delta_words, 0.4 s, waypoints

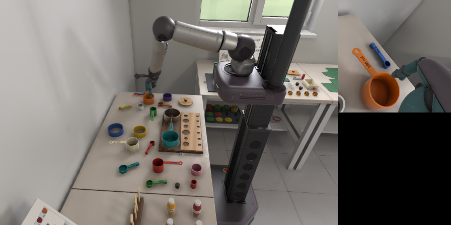R -118 752 1250, 0 100 -1, -28 1 96, 86, tips 15 -5 124, 23 95 127, 6 99 125, -10 40 66, -21 39 59. Base. Camera 845, 1 59 81, 100 -2 0

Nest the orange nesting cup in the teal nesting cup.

R left 10 down 23 away 27 cw 6 open 1t500500500i501504498m500500500r500500501l500500500 B500500500
